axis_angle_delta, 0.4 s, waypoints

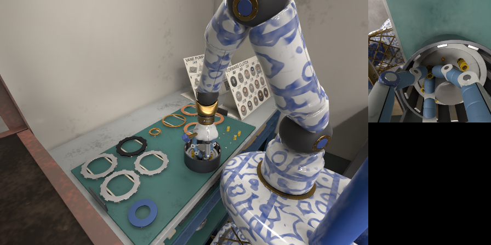R 328 34 66, -7 7 -100, 74 -67 -10, 9, tips 0 -13 146, 12 6 146, -10 6 147. Base. Camera 40 482 562, 55 -63 -54, -76 -65 -1

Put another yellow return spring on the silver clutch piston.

position: 0.0 0.0 0.0; gripper: 1.3; thumb: 0.0 -0.2 0.0; index: 0.2 0.1 0.0; middle: -0.1 0.1 0.0
base: 0.0 0.0 0.0
